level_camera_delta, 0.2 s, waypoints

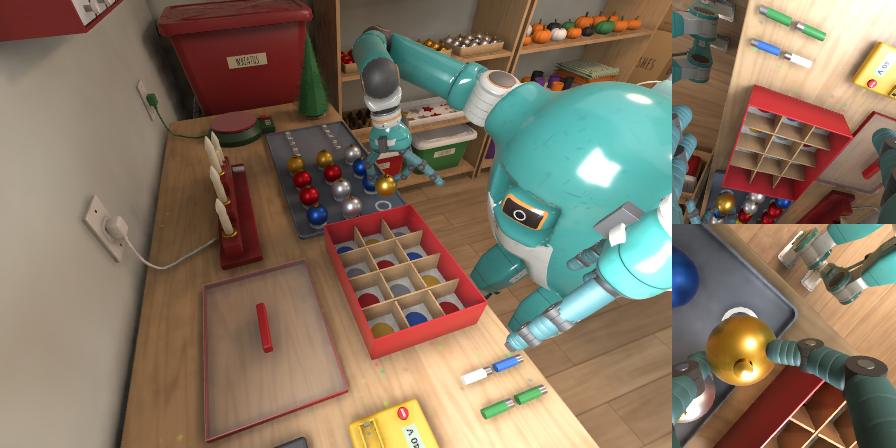R 127 437 598, 22 97 -7, 87 -23 -44, 94, tips 0 -62 146, 12 -4 137, -12 103 128. L 237 313 194, -16 97 21, -80 -1 -60, 126, tips 0 75 145, 12 -74 147, -12 -74 147. Base. Camera 534, -2 69 72, 100 4 0

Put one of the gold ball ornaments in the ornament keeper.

R498469487499500499485t500506501i500494496m500500501 L500500500500501500500 B500500500
